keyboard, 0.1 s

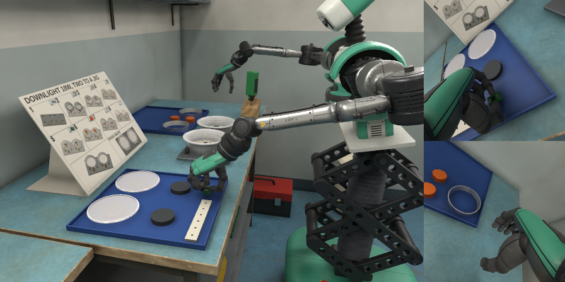R 54 328 1535, -1 100 1, -91 -1 41, 64, tips 15 7 124, 21 86 125, 4 87 125, -13 87 121, -27 89 109. L -13 433 738, 1 100 0, 98 -1 -20, 6, tips 18 -32 106, 18 -61 108, 6 -46 62, -10 -43 56, -22 -41 51. Base. Camera 1229, 0 36 93, 100 0 0

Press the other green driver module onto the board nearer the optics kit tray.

R> x1 L> r11 w7 x6
